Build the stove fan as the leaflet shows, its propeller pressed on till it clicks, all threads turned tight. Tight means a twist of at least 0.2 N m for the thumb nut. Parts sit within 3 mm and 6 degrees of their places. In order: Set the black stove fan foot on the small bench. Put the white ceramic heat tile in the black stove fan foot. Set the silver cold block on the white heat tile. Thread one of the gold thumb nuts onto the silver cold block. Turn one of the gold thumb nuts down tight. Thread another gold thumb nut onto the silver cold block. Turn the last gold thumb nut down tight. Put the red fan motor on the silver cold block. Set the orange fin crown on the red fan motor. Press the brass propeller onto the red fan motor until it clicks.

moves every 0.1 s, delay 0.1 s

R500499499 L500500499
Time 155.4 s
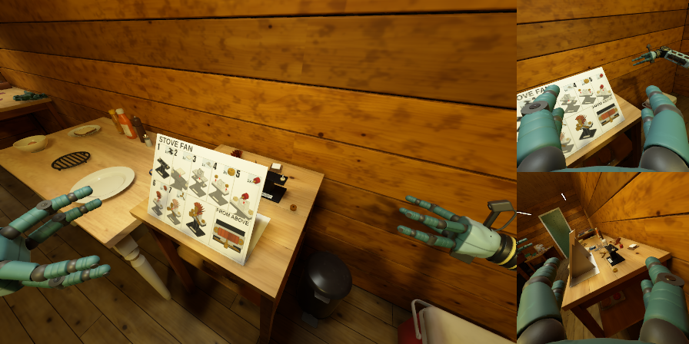C538 R588584319424507565563537569112t519434631i519566631m481566631r481434631e601608218 L433562293583507556554520418112t519566631i519434631m481434631r481566631e416617223

R500498499 L499498499
R499493499e500494500 L499493499e500494500
R499486499e500486500 L499486499e500486500
R499478499e500478500 L500479499e501478500
R500472499e501474500 L500473499e499474501
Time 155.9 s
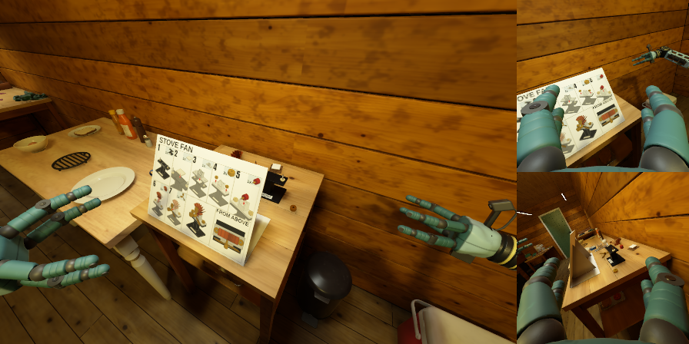C538 R588584319424507565563537569112t519434631i519566631m481566631r481434631e601607217 L433561293582507556554520418112t519566631i519434631m481434631r481566631e416616224

R500467499e502472501 L500468499e495472503
R500468500e502472501 L500468499e496472502
R500471500e501473501 L499471499e498472501
R500473499e500473500 L499473499e500473500
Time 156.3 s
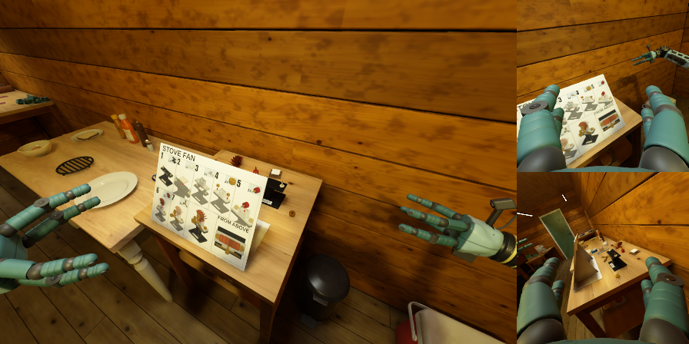C538 R588582319424507565563537569112t519434631i519566631m481566631r481434631e602606218 L433560293582507556554520418112t519566631i519434631m481434631r481566631e415615224

R500473499e499474500 L499473499e500473500
R499472499e500473500 L500472499e500473500
R499472499e500473500 L500472499e500473500
R499473499e500473500 L500473500e501473500
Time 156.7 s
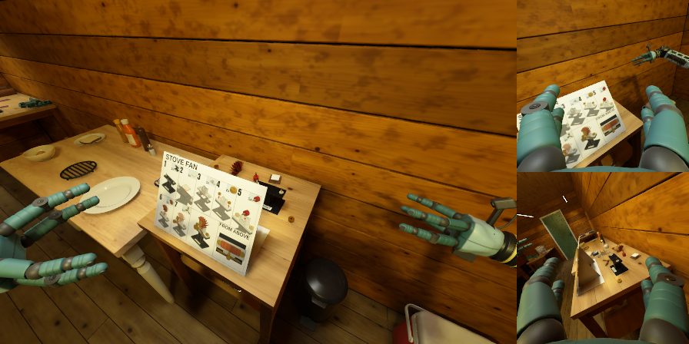C538 R588582319424507565563537569112t519434631i519566631m481566631r481434631e602606218 L433560293582507556554520418112t519566631i519434631m481434631r481566631e414615224

R500474499e499473500 L500474500e502473499
R500472499e500473500 L500473499e501473500
R500473499e500473500 L499473499e501473500
R500473499e500473500 L499473499e500473500
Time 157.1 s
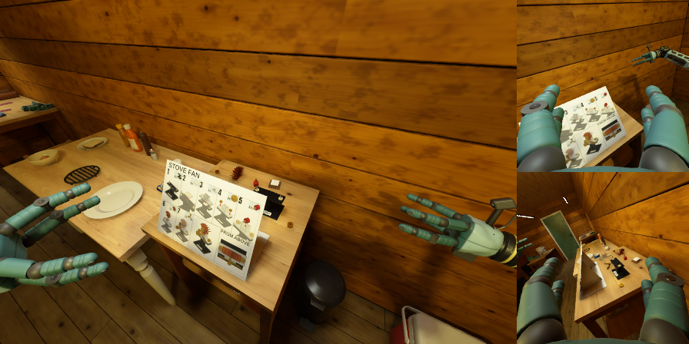C538 R588582319424507565563537569112t519434631i519566631m481566631r481434631e602606218 L433560293583507556554520418112t519566631i519434631m481434631r481566631e415615224

R499474499e499473500 L499474499e502473499
R499478499e498474499 L500478499e506474497
R499484499e498480499 L500485499e506480496
hold
